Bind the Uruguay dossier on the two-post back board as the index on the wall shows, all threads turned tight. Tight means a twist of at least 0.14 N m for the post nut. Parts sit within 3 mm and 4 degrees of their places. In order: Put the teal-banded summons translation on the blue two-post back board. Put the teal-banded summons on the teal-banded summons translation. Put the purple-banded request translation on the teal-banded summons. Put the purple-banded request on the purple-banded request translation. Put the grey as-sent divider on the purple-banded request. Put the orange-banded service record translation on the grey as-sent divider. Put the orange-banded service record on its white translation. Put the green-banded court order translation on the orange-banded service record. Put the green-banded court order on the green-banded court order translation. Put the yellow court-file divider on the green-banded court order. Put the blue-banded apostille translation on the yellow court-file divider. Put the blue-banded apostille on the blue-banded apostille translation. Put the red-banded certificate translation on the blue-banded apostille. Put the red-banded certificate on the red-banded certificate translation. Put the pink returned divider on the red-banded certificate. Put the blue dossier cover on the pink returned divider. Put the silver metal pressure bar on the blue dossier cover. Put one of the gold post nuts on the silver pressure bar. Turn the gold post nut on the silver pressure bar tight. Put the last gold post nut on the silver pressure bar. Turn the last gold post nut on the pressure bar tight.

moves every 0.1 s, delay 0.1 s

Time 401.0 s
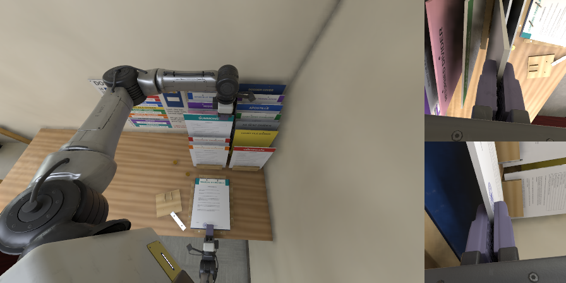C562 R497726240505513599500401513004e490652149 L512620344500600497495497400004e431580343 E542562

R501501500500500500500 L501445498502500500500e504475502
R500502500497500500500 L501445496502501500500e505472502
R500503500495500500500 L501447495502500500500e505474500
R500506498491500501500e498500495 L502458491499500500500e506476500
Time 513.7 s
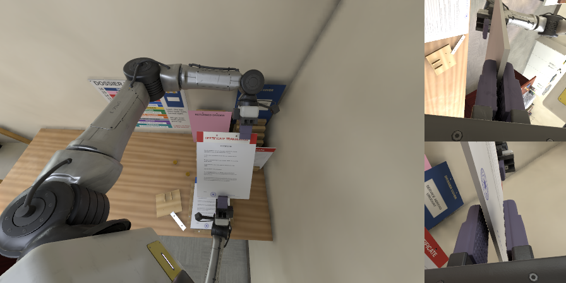C562 R511653270504429571497429429020e493656163 L529611312496571429496429429004e449575343 E542562

R500500500500500500480
hold
hold
hold
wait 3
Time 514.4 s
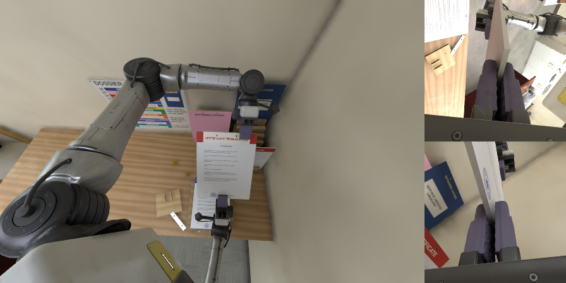C562 R511653270504429571497429429004e493656163 L529611312496570429496429430004e449575343 E542562

hold
L500500500500500500518
hold
hold
hold
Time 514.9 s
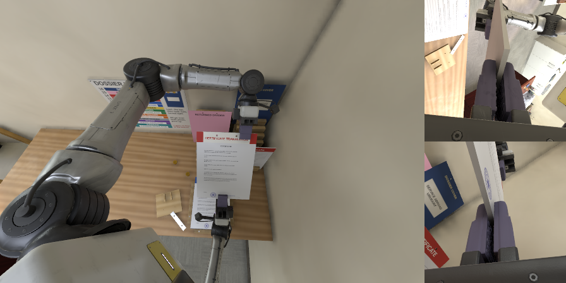C562 R511653270504430571497429430004e493656163 L529611312497570429496429430009e449575343 E542562

hold
hold
R500501499 L500498502
R500502498 L500495505
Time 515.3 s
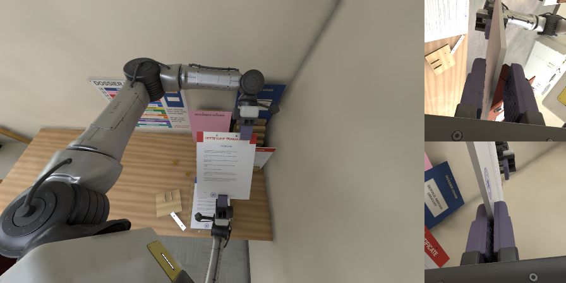C562 R511653270504430571497429430004e493656163 L529611312496570429496429430022e449575343 E542562

R499508494499500500500 L501496509502500500500
R496518488495500500500 L503500512504500500500
R494529481491500500500 L505509513508500500503
R491538476487500500500 L506522513513500499500
